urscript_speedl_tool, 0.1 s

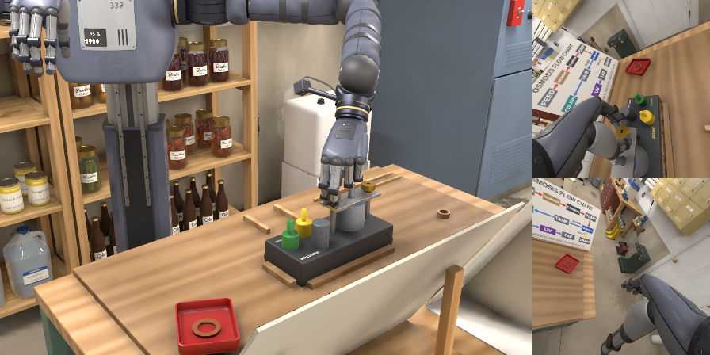R -340 221 991, 0 100 0, 4 0 -100, 96, tips 15 -12 123, 21 106 124, 4 106 125, -13 107 122, -28 104 102. L 122 467 999, 0 100 0, 31 -1 95, 17, tips 16 -30 124, 24 -62 126, 6 -63 125, -9 -40 58, -21 -40 53. Base. Camera 1445, 0 40 92, 100 0 0

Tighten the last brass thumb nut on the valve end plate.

speedl(in_tool([0.000, 0.000, 0.000, 0.00, 0.00, 0.00]), a=5) # right
rq_move(0) # right
set_thumb([0.000, 0.000, 0.000]) # right
set_index([0.000, 0.000, 0.000]) # right
set_middle([0.000, 0.000, 0.000]) # right
set_ring([0.000, 0.000, 0.000]) # right
set_little([0.000, 0.000, 0.000]) # right
speedl(in_tool([-0.001, -0.007, 0.001, 0.00, -0.01, 1.23]), a=5) # left
rq_move(248) # left
set_thumb([0.000, 0.000, 0.000]) # left
set_index([0.000, 0.000, 0.000]) # left
set_middle([0.000, 0.000, 0.000]) # left
set_ring([0.000, 0.000, 0.000]) # left
set_little([0.000, 0.000, 0.000]) # left
set_base([0.000, 0.000, 0.00])
